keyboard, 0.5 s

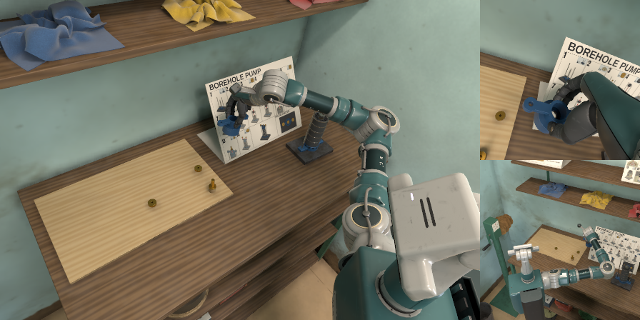R 57 665 809, -19 98 -8, -37 0 93, 33, tips 15 23 124, 24 70 126, 6 71 125, -10 43 56, -22 42 51. Base. Camera 886, 8 72 69, 99 -12 0

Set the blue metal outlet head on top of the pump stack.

> d108 r37 w41 e1 x15
